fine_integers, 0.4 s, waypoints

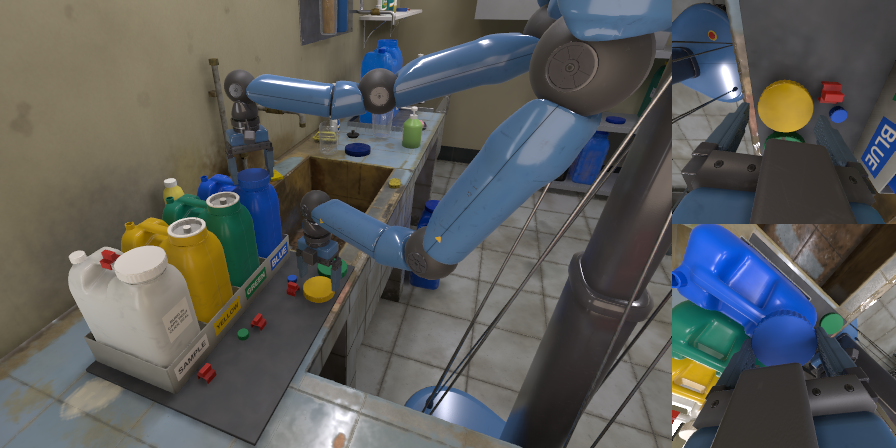R 696 -50 627, 1 0 -100, -65 -76 -1, 85. L 488 5 381, 0 0 -100, 99 -17 0, 94. Base. Camera 148 698 1039, 32 -78 -53, -93 -38 -1
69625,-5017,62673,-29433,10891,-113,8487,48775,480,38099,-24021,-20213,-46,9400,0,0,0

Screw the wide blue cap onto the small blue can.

69550,-5120,62149,-21608,22768,18,7530,48950,474,37973,-24009,-20204,-19,9400,-9,9,-2
